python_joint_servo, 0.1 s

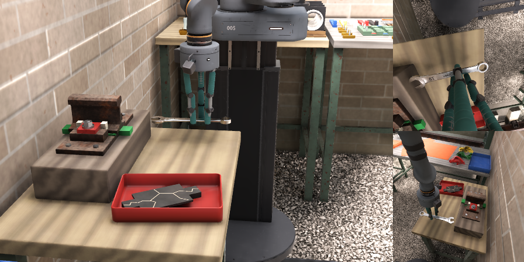R joints -47 89 45 127 -2 10 101, 385 -86 76, 0 1 -100, -55 84 1, 28. Torso joints 803. Base. Camera 1583 81 521, -92 -14 -37, -14 99 -1
arm.servo_j([-0.813, 1.561, 0.790, 2.208, -0.028, 0.172, 1.757])
arm.gripper.move(0.028)
torso.move(0.803)
base.move(0.000, 0.000, 0.000)

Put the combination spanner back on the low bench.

arm.servo_j([-0.825, 1.569, 0.911, 2.169, -0.030, 0.073, 1.811])
arm.gripper.move(0.000)
